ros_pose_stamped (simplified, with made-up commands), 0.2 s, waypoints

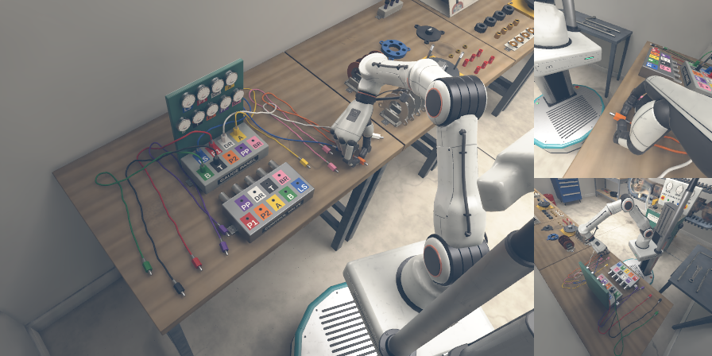R 503 -2 1, -31 -15 -94, -45 90 0, 1, tips 25 49 154, 27 79 156, 9 64 89, -14 60 80, -31 59 73. Base. Camera -175 574 1059, 54 -21 -82, -30 -95 5
pose: {position: {x: 0.5025, y: -0.0016, z: 0.0014}, orientation: {x: 0.226, y: -0.958, z: 0.039, w: 0.172}}
gripper: {position: 0.0008}
thumb: {thumb_x: 0.0249, thumb_y: 0.0495, thumb_z: 0.1541}
index: {index_x: 0.0271, index_y: 0.0795, index_z: 0.1564}
middle: {middle_x: 0.0089, middle_y: 0.0638, middle_z: 0.0894}
ring: {ring_x: -0.0140, ring_y: 0.0597, ring_z: 0.0800}
little: {little_x: -0.0309, little_y: 0.0593, little_z: 0.0726}
base: {forward: 0.0000, left: 0.0000, turn_left: 0.000}

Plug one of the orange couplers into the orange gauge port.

pose: {position: {x: 0.5038, y: 0.0028, z: 0.0137}, orientation: {x: 0.225, y: -0.958, z: 0.039, w: 0.172}}
gripper: {position: 0.0004}
thumb: {thumb_x: 0.0273, thumb_y: 0.0728, thumb_z: 0.1414}
index: {index_x: 0.0301, index_y: 0.0580, index_z: 0.1430}
middle: {middle_x: 0.0090, middle_y: 0.0640, middle_z: 0.0894}
ring: {ring_x: -0.0150, ring_y: 0.0616, ring_z: 0.0791}
little: {little_x: -0.0299, little_y: 0.0584, little_z: 0.0731}
base: {forward: 0.0006, left: 0.0000, turn_left: 0.000}
